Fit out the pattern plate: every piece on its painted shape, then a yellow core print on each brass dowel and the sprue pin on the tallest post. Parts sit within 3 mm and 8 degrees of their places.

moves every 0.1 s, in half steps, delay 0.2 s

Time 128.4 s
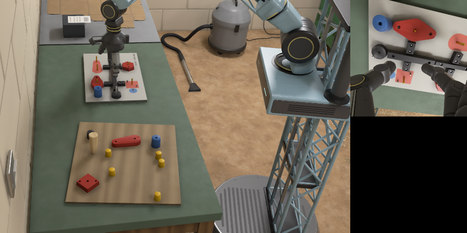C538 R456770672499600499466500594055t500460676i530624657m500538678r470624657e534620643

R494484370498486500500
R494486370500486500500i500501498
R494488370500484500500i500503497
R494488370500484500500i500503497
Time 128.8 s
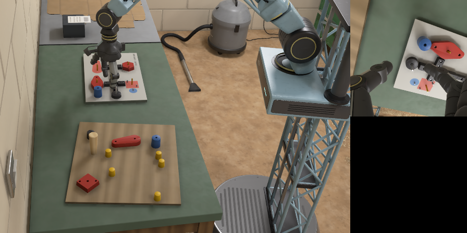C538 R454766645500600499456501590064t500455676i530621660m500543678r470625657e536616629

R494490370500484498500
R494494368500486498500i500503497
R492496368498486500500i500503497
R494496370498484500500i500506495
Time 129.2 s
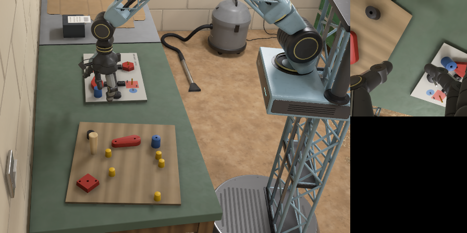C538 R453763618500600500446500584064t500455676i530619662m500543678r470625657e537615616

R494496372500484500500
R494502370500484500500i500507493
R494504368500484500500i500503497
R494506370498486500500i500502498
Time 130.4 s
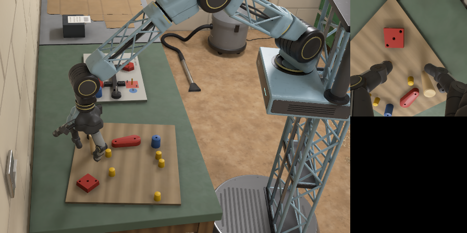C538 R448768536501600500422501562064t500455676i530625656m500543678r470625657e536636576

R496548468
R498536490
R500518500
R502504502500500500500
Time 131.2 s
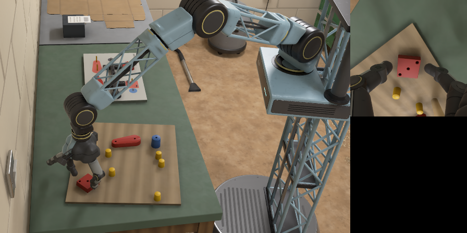C538 R448782521500600500418500557064t500455676i530625656m500543678r470625657e533650568

R500498502
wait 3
R500506502
R500516502
R500528502
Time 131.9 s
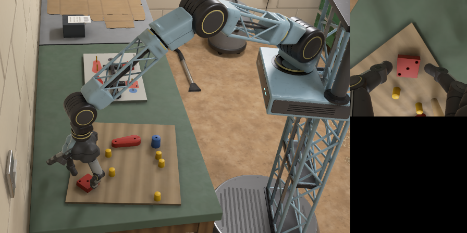C538 R447782521500600500418500557064t500455676i530625656m500543678r470625657e533650568

R500532500t500502500m500498500
R500526500i500499501
R500514500t500504499i500495505m500494499r500497502
Rt500502500i500499500m500498500r500500499
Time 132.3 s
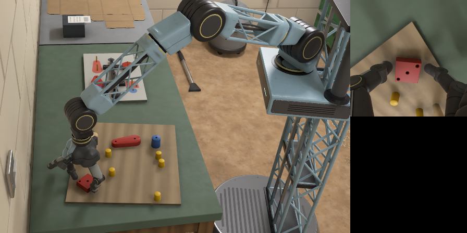C538 R447787521500600500418501557063t500456676i530625656m500542678r470625657e532653567

R500500500t500503499i500499501m500496499r500499500
Rt500501500i500503498m500499500r500503498
Rt500504500m500496500
Rt500504501m500496501
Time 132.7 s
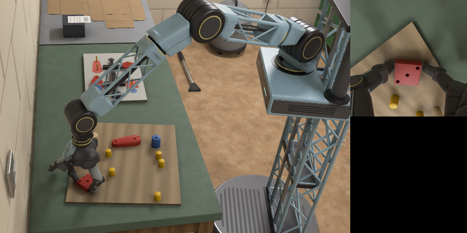C538 R447788521500600500418500557056t500459676i530624658m500538677r470623658e531654567

Rt500504500
Rt500501500m500499500
Rt500503499i500499500m500495498r500498502
Ri500496503r500495504
Rt500504499i500496504m500494499r500494505
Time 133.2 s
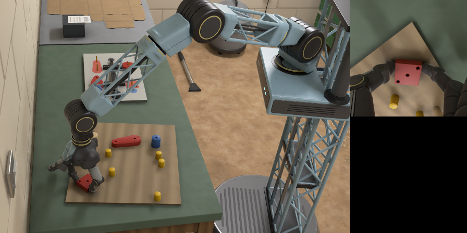C538 R447788521500600500418500557051t500461676i530623659m500536678r470624657e531654567

Ri500498502r500495504
Rr500493505
Ri500499501
R500498500r500494504
R500486500r500494504
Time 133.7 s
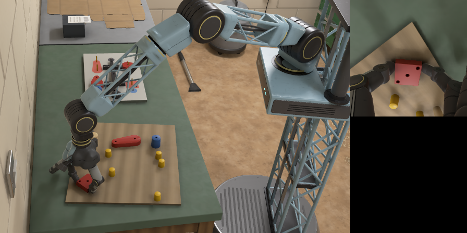C538 R447788521500600500418500557050t500462676i530617664m500535678r470617664e531654567

R500468502500498500500
R502440510500496500500
R505420520500492500500
R510416544500482500500
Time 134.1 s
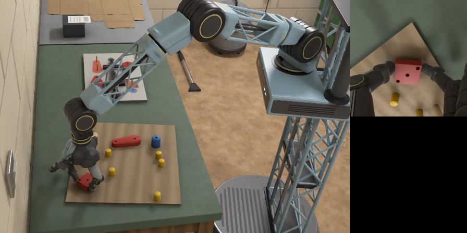C538 R447786521500600500418500557050t500462676i530616665m500535678r470609669e532652568

R513424569500470500500
R516440587500464498500
R518454591500462498500
R519468593502460498500
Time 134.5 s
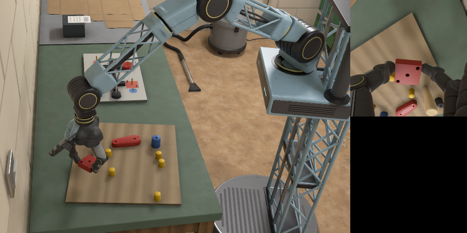C538 R449770530499600499411500546050t500462676i530616665m500535678r470608669e536637575

R521474595502458498500e504450574
R519480597500458500500
R519484599500458500500
R521488597500460498500
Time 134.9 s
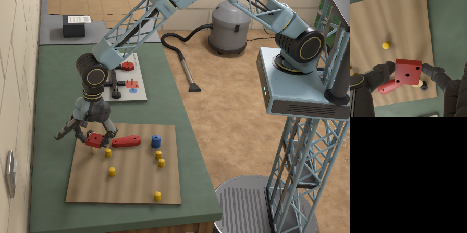C538 R453762549500600500402500518050t500462676i530616665m500535678r470608669e538624589

R521492595502460498500
R519494597500458498500
R521496597500458498500
R521498599500460498500
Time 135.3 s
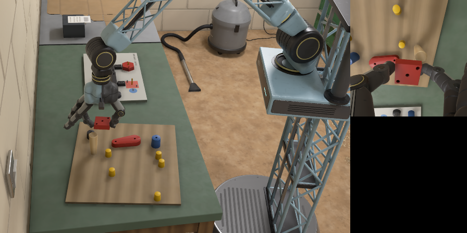C538 R457759569500600500401500488050t500462676i530616665m500535678r470608669e539616605

R519500597502460500500
R519500597502458500500
R521502597500458500500
R521504597500458498500
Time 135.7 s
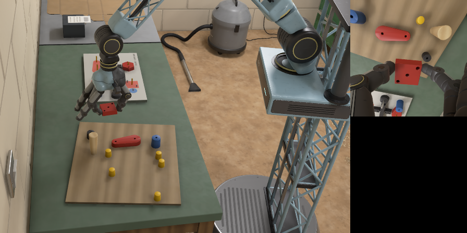C538 R462759590500600500409500458050t500462676i530616665m500535678r470608669e541611619

R521506597500460498500
R519508597500460498500
R519508597500460500500
R521510597502458500500
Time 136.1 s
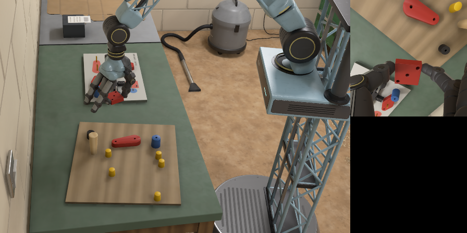C538 R466760610500600500426500433050t500462676i530616665m500535678r470608669e543608634

R521510595502458500500
R519512595500460500500
R519514597500460500500
R521516599500458500500
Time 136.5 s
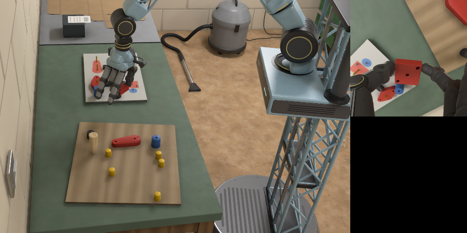C538 R470762630500600501450501413050t500462676i530616665m500535678r470608669e546607648

R521516595500458500500
R521518595500460500500
R521522595500460500500
R519524595502460500500
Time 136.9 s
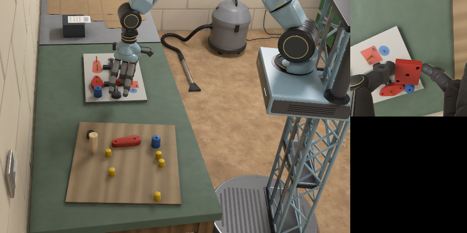C538 R474765650500600500478500402050t500462676i530616665m500535678r470608669e549609663

R518526591502460500500
R518528579500466500500
R515530565500472500500
R508526542500482500500
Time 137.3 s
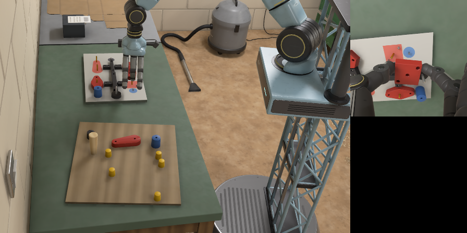C538 R478770670500600501508501400050t500462676i530616665m500535678r470608669e553613678

R503522522502490500500
R500510508
hold
hold
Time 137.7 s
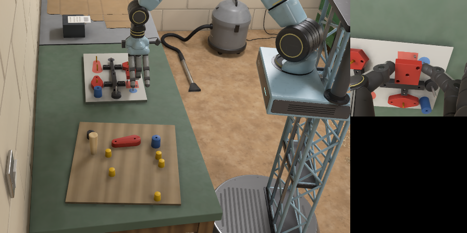C538 R480775680500600501523501403050t500462676i530616665m500535678r470608669e554617686

hold
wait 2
R500500498
hold
hold
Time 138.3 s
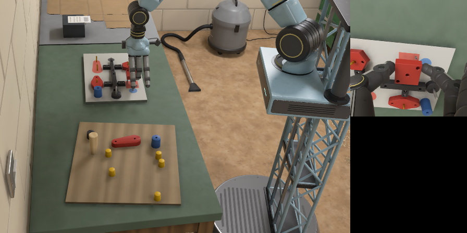C538 R480776680500600501523501403050t500462676i530616665m500535678r470608669e553617686

hold
R502508500496500506500t500506499m500490498
R502514500496498510500t500510498i500498501m500484496r500497502
R504514502t500512497i500496503m500482495r500494504
R502508500t500513497i500495503m500482495r500493504
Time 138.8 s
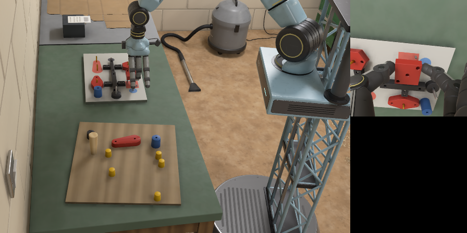C538 R480776680499600500523501403050t500462676i530616665m500535678r470608669e554617686

R500508500i500498501r500494503
R500508500i500499501r500496502
R500512500r500495502
R500516500
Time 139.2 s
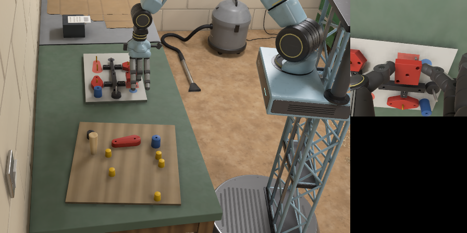C538 R481779680496600500524501403048t500462675i530606671m500534678r470601673e553618687

R500520500i500502498m500482495r500496502
R500520500
R502518500
R502514500
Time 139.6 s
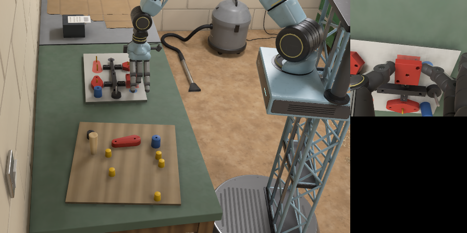C538 R480782680496600500523501403048t500462675i530606671m500534678r470597675e552620687

R500510500
R500510500
R500510500
R502508500
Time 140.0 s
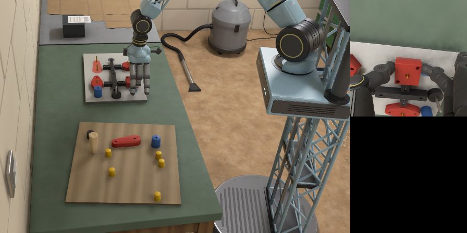C538 R481785680496600500523501403048t500462675i530602674m500534678r470595676e550622687

hold
hold
hold
Rt500506499i500503498m500491498
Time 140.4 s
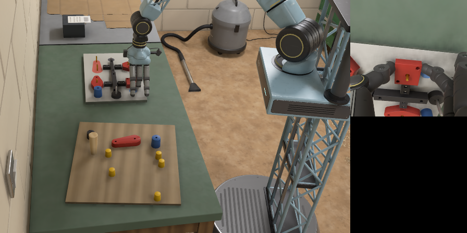C538 R481787680496600500524501403048t500462675i530602674m500534678r470595676e549623687

Rt500499500i500501500m500499500
Rm500501500
Ri500501499
R500500500t500499500m500501500
Rm500501500r500502499
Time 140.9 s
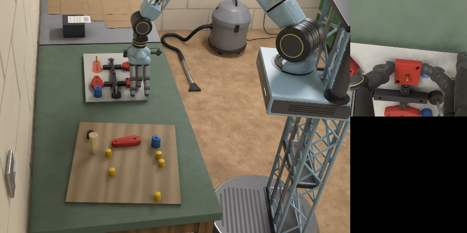C538 R481787680496600500523501403051t500461676i530602674m500535678r470595676e549623687

Rt500496500i500505497m500504500r500505497
Rm500504500
R500500500t500498500i500507496m500503500r500508496
Ri500512492r500516491
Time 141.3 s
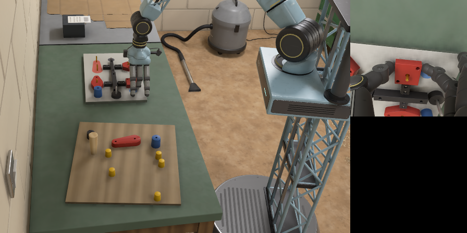C538 R481787680496600500523501403054t500460676i530603673m500537678r470597675e549623687

R500492500i500511492r500518488
R500480498r500515489
R499460482i500505496r500511492
R498440458i500505496
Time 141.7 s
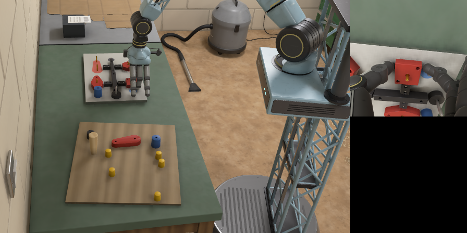C538 R481787680496600500524501403059t500458676i530614666m500540678r470613667e549622687

R494434426500498498500t500503500i500509492m500497500r500504496
R493444398t500505500m500495500r500502498e506464450
R494464376500496498500
R494478368500496498500t500501500m500499500
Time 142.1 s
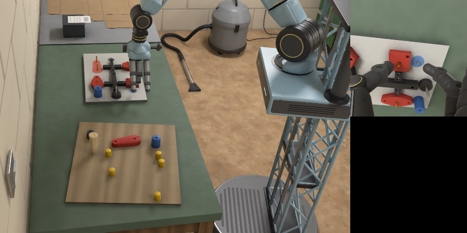C538 R480776672496600500524501403058t500458676i530619662m500539678r470623658e553615682

R493488366500496498500t500503500i500503498m500495499r500498502
R491498366500496498500t500501500i500504496m500499500r500501500
R491506366500496498500i500503497m500498500r500501500
R491510366500496498500t500505499i500498501m500494499r500497503
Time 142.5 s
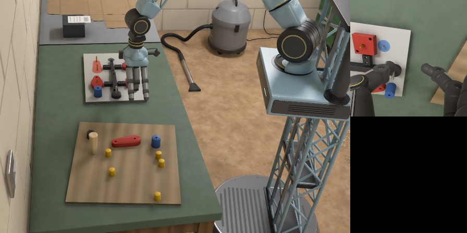C538 R479770645497600500526501404050t500462676i530622660m500535678r470624657e550610668

R493514366500496498500t500501500i500501499m500499500r500499500
R494518368500496498500m500502500
R494522370m500503501r500502498
R494524370500498498500r500503497
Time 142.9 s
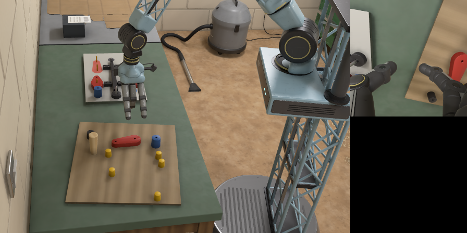C538 R477772617498600500529501404043t500465675i530622659m500531677r470623658e542612651

R494526382500496498500r500503497
R495526400r500505496
R496524428r500503497
R498520454
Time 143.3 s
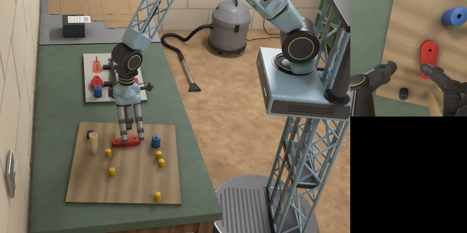C538 R476777591500600501531501405047t500464676i530624657m500534678r470620661e534618635

R499514478r500505496
Rr500505496
R500500500
R500500500500498500500
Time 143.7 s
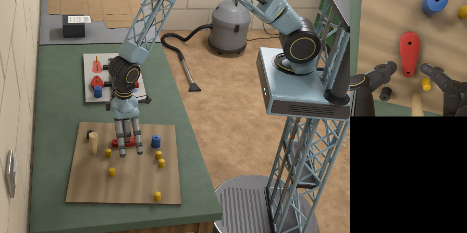C538 R475781579500600501531501405047t500464676i530624657m500534678r470620661e531623627

R500500500
hold
R500502502
R500510500
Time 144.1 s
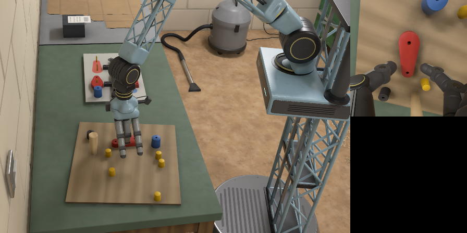C538 R475782579500600501532501405047t500464676i530624657m500534678r470624657e530623627

R500520500
R500530500
R500530500t500503500m500497500
R500520500t500502500i500499501m500496499
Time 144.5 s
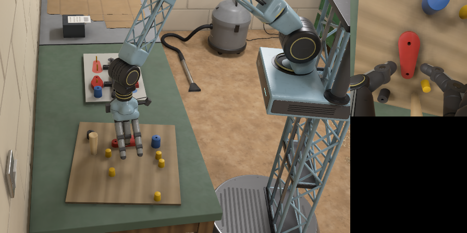C538 R475784579500600501532501405047t500464676i530624657m500534678r470624657e530624627

R500510500t500504499i500494505m500493498r500496503
Rt500502500i500501500m500499500r500500499
Ri500501500m500498500r500500499
Rt500503500i500496503m500497500r500497503
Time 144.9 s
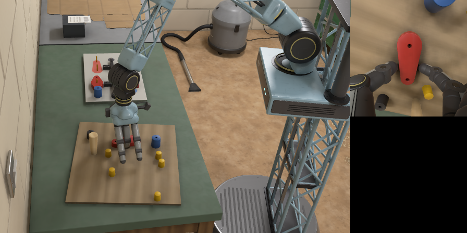C538 R475788579500600501532501405041t500466675i530623658m500530677r470623658e528627626

Rt500501501i500501499m500499501r500502499
Rt500504501i500502498m500497501
Rt500504501m500496501
Rt500505500m500495500
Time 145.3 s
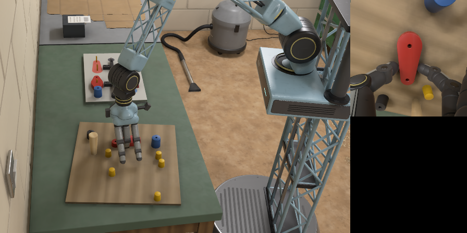C538 R475788579500600501532501405036t500468675i530618662m500528677r470622659e528627626

Rt500502499i500503497m500496499r500499500
Rt500504498i500499501m500493497r500496503
Ri500496503r500493506
Rt500506499i500495504m500492498r500492506
Rt500506499i500495504r500492506
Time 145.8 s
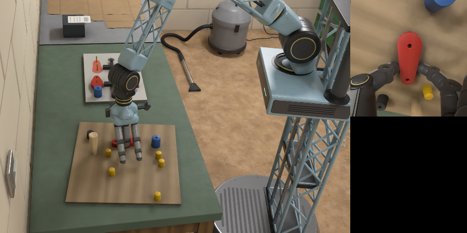C538 R475788579500600501532501405033t500470676i530621661m500526678r470622659e528627626

Ri500493505r500492506
Ri500495504r500492505
Rr500492505
R500496500i500498501r500493504
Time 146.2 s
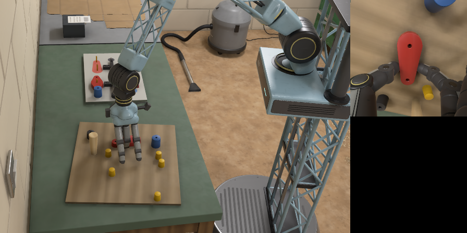C538 R475788579500600501532501405032t500471676i530614666m500526678r470613666e528627626

R500486504i500500499r500495503
R497474512500504500500
R490460535500512500500i500496502
R481452557500520500500i500492505
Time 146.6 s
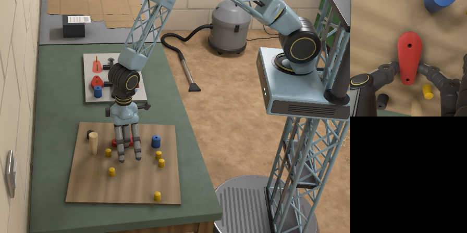C538 R475787579500600501532501405032t500471676i530610668m500526678r470604671e528627626

R474452581500528500500
R471460594500534500500
R469470602500538500500
R469478602500538498500
